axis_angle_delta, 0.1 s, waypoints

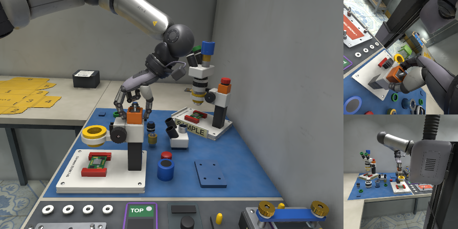R 202 -411 179, -2 -2 -100, -29 96 -1, 40, tips 12 13 104, 20 65 105, 5 65 105, -8 36 47. Base. Camera -266 -606 413, 89 19 -42, 24 -97 7

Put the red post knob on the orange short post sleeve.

position: 0.0 0.0 0.0; rotation: -0.09 -0.76 0.64 0.3; gripper: 4.4; thumb: 0.1 -0.3 0.0; index: 0.0 0.2 0.0; middle: 0.0 0.3 0.0; ring: 0.0 -0.1 0.3
base: 0.0 0.0 0.1
